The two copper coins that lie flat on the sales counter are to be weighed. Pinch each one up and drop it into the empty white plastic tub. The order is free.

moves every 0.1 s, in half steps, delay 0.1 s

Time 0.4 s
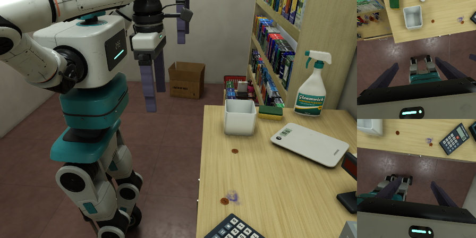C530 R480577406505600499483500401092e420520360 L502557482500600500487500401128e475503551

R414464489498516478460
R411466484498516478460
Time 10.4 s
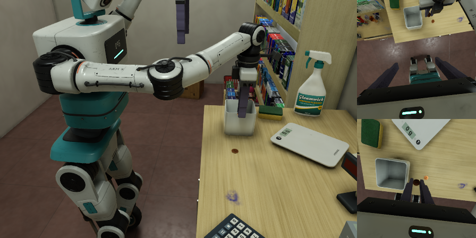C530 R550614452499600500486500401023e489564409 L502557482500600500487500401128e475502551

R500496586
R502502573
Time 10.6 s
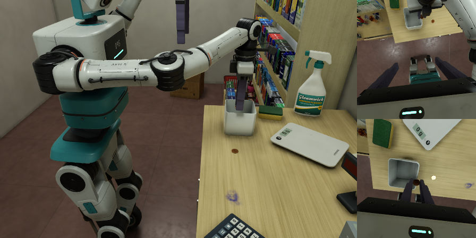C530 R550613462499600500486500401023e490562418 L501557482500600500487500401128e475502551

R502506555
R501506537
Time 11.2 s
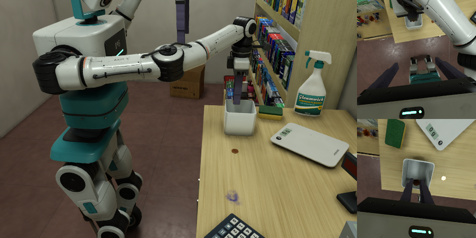C530 R550614473500600500486500401023e490561430 L501557482500600500487500401128e475502551

R504532502
R504554502
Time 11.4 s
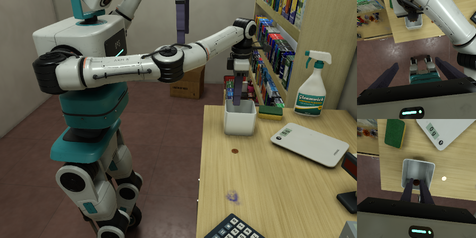C530 R550616473500600500486500401022e490562430 L501557482500600500487500401128e475502551

R501570502
R500570500
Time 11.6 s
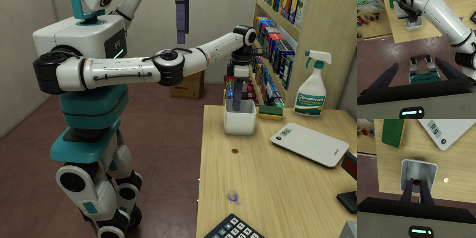C530 R551623473500600500486500401022e490564430 L501557482500600500487500401128e475502551

R502562499500500500513
R500544500
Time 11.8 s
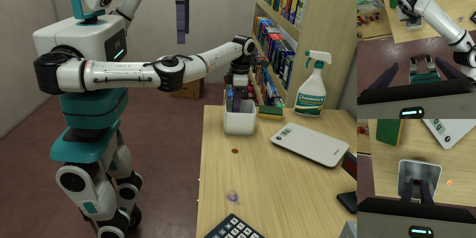C530 R551631473500600500486500401022e490569430 L502557482500600500487500401128e475502551

R498528501
R500512500
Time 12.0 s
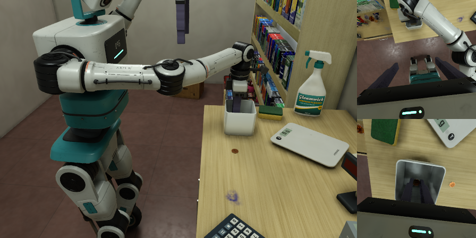C530 R550635473499600500486500401022e490571430 L502557482500600500487500401128e475502551

hold
hold
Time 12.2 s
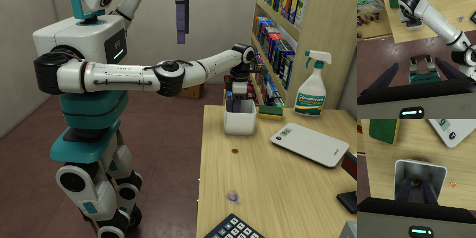C530 R551636473500600500486500401035e490572430 L501557482500600500487500401128e475502551

R500500500
hold
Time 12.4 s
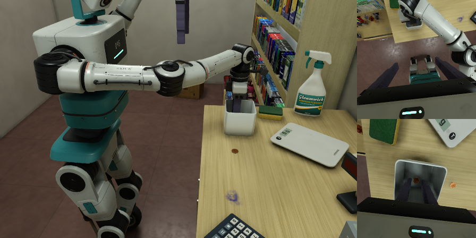C530 R551636473500600500486500401035e490572430 L501557482500600500487500401128e475502551

hold
R500476500
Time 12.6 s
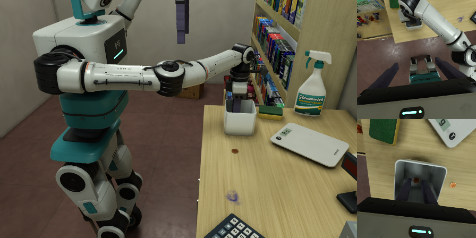C530 R551636473500600500486500401035e490572430 L501557482500600500487500401128e475502551

R500448500
R500424500
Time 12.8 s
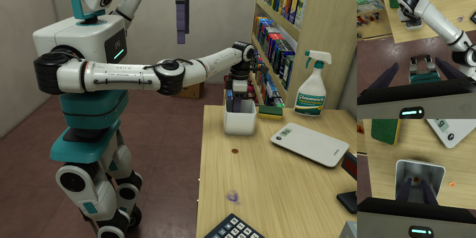C530 R551632473500600500486500401035e490571429 L502557482500600500487500401128e475502551

R499416498
R499424494
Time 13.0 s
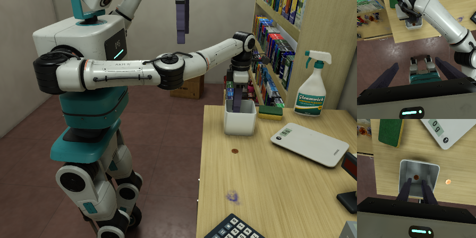C530 R551624473500600500486500401035e490567430 L501557482500600500487500401128e475502551

R497438483500500500508
R492454456
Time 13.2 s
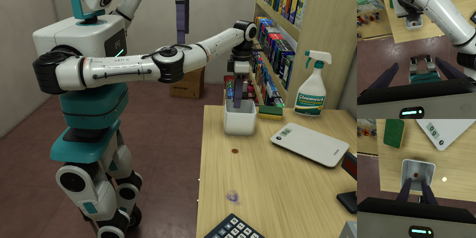C530 R550616472500600500486500401035e490562430 L501557482500600500487500401128e475502551

R488470430e502506429
R486494415e498518415
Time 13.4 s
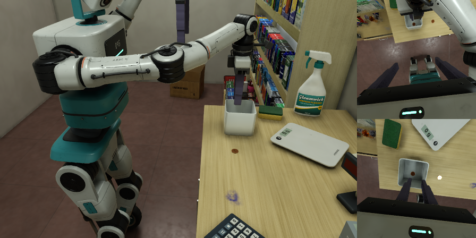C530 R549611466500600500486500401035e490560425 L502557482500600500487500401128e475502551

R485514409e491514407
R484536412e484514407
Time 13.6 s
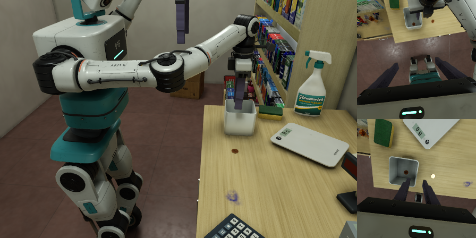C530 R548611457500600500486500401043e490562415 L502557482500600500487500401128e475503551

R485556420
R490570436
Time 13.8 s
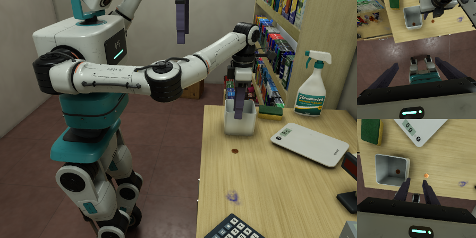C530 R546616447500600500486500401043e488564405 L501557482500600500487500401128e475503551

R492580451
R495580468
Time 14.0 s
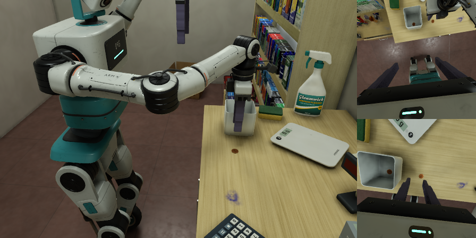C530 R545624440500600500486500401043e486568397 L501557482500600500487500401128e475503551

R496572481
R498556492
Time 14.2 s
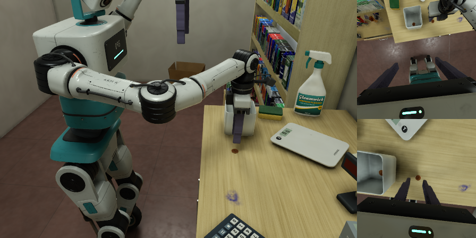C530 R545633437500600500486500401043e484572394 L501557482500600500487500401128e475503551

R501538497
R502520499
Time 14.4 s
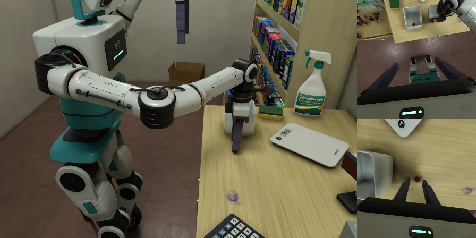C530 R544638437500600500486500401043e483576393 L502557482500600500487500401128e475503551

hold
hold
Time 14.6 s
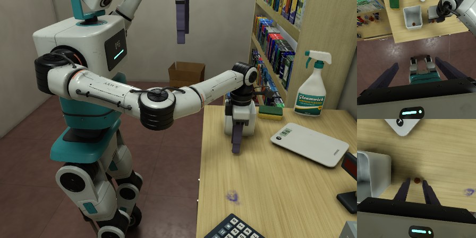C530 R544640437500600500486500401043e483577393 L501557482500600500487500401128e475503551

hold
R499506498
R501514497
R501516497
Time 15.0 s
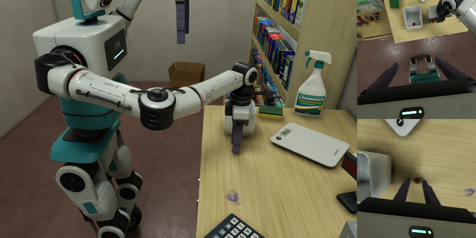C530 R544640437500600500486500401043e483577393 L501557482500600500487500401128e475503551

R499512498
R498510501
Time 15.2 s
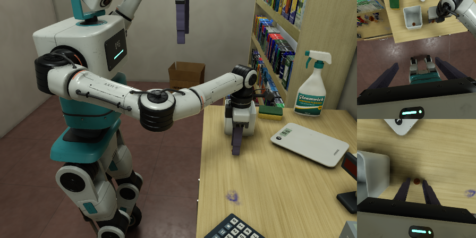C530 R545642436500600500486500401043e483578393 L502557482500600500487500401128e475503551

R500508500500500500460
R500506500500500500460
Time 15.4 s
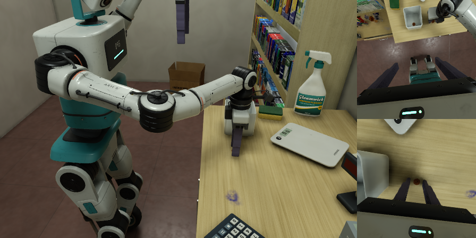C530 R544643436500600500486500401043e483578393 L501557482500600500487500401128e475503551

R500506500500500500460
hold
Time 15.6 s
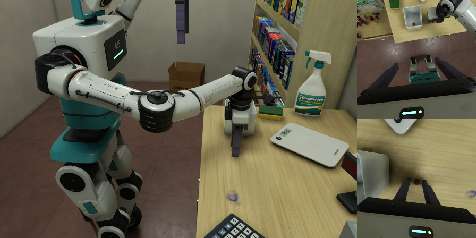C530 R544643436500600500486500401043e483578393 L501557482500600500487500401128e475503551

R500506500500500500466
hold
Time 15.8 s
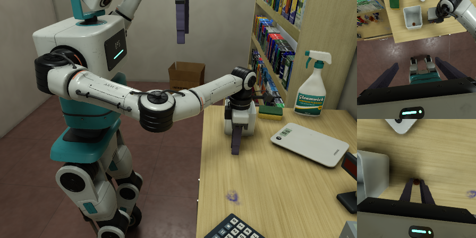C530 R544643437500600500486500401023e483578393 L501557482500600500487500401128e475503551

hold
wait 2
R501482497
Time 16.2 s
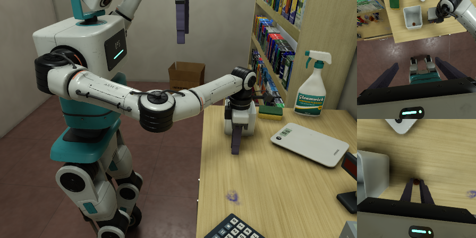C530 R544643437500600500486500401023e483578393 L501557482500600500487500401128e475503551

R501456502
R504428511
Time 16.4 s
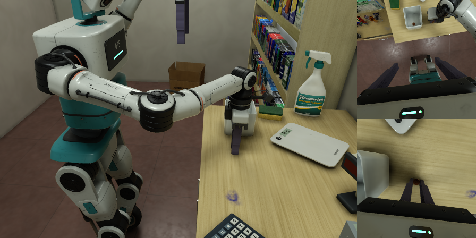C530 R544642436500600500486500401023e483578393 L502557482500600500487500401128e475503551

R505414520
R509412534
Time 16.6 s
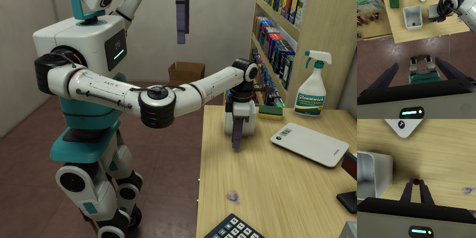C530 R545635437500600500486500401023e484574394 L502557482500600500487500401128e475503551

R513420548
R517436562
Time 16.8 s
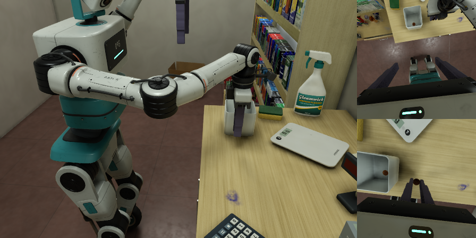C530 R546625441500600500486500401023e486569397 L501557482500600500487500401128e475503551

R519450575
R522468583
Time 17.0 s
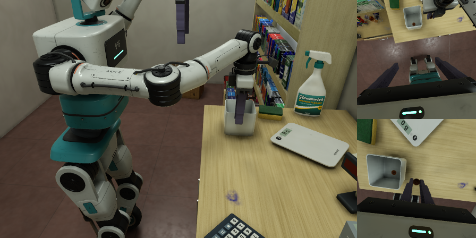C530 R547617448500600500486500401023e488564404 L501557482500600500487500401128e475503551

R523484584
R522496575
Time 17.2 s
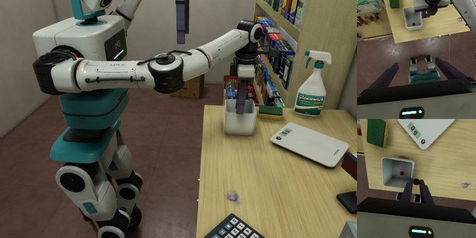C530 R550613457499600500486500401023e490561415 L501557482500600500487500401128e475503551

R519504563
R513508546
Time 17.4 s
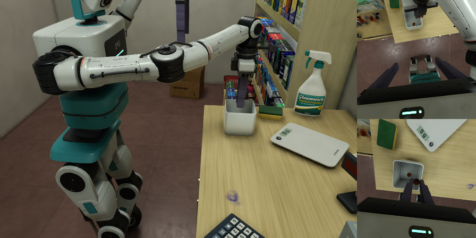C530 R552613465499600500486500401023e490559426 L502557482500600500487500401128e475503551

R510508529
R506504513
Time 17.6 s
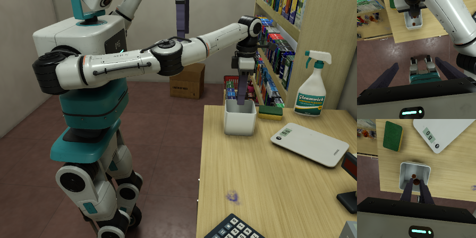C530 R553614471499600500486500401023e489558434 L501557482500600500487500401128e475503551

hold
hold
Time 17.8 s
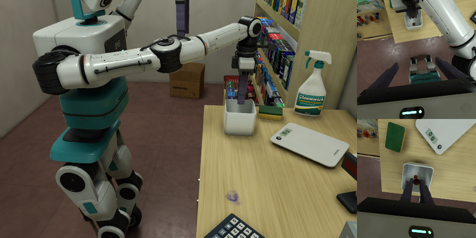C530 R554614473500600500486500401023e489558437 L502557482500600500487500401128e475503551

hold
R500514500
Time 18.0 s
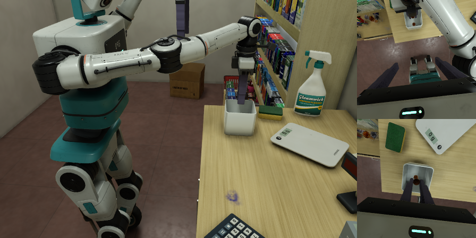C530 R554614473500600500486500401023e489558437 L501557482500600500487500401128e475503551

R501532497
R501554497
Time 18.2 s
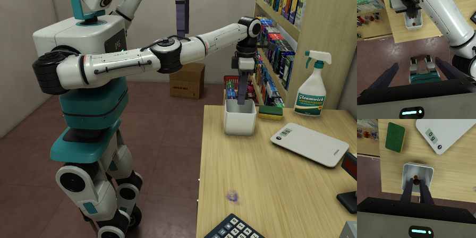C530 R554615473500600500486500401023e489558437 L501557482500600500487500401128e475503551

R502570499
R500572500
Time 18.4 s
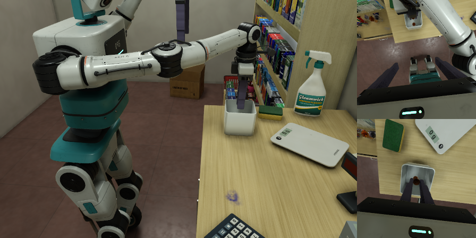C530 R554621472500600500486500401023e489561435 L501557482500600500487500401128e475503551

R500562500500500500513
R500544500
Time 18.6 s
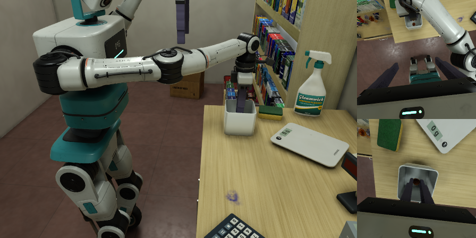C530 R554629472500600500486500401023e489566434 L502557482500600500487500401128e475503551

R500528500
R501514502
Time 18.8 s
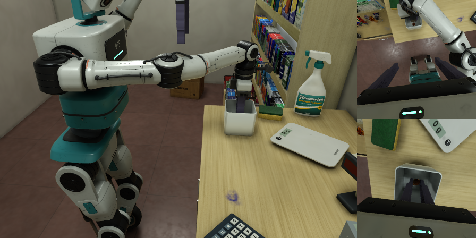C530 R554634472500600500486500401023e489569435 L502557482500600500487500401128e475503551

hold
hold
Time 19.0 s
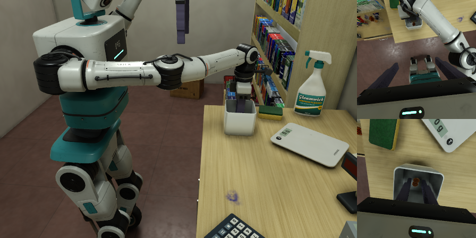C530 R554636472500600500486500401036e489569435 L502557482500600500487500401128e475503551

hold
hold
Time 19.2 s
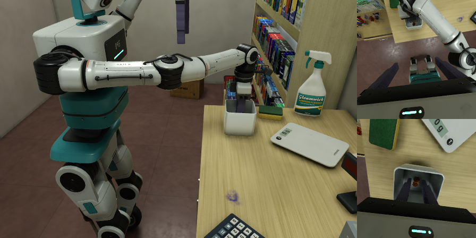C530 R554636472500600500486500401036e489569435 L501557482500600500487500401128e475503551

hold
R500476500
